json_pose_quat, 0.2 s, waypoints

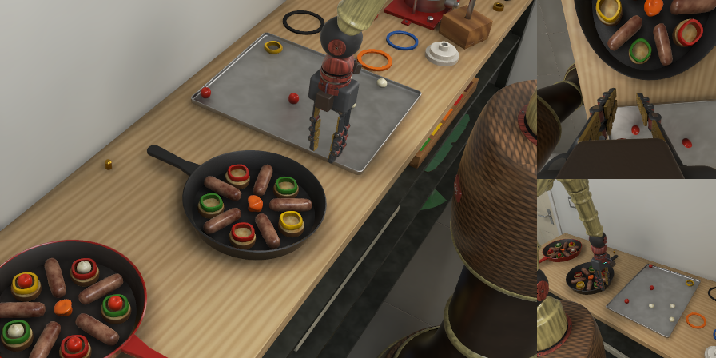R 484 -89 95, -1 1 -100, 87 -50 -1, 40. Base. Camera 621 1237 1226, -1 -73 -68, -100 -5 7
{"arm": {"position": [0.484, -0.089, 0.095], "rotation": [0.007, -0.865, -0.501, 0.000], "gripper": 0.040}, "base": [0.000, 0.000, 0.000]}

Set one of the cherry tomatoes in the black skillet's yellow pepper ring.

{"arm": {"position": [0.448, -0.181, 0.085], "rotation": [0.002, -0.862, -0.507, 0.003], "gripper": 0.041}}
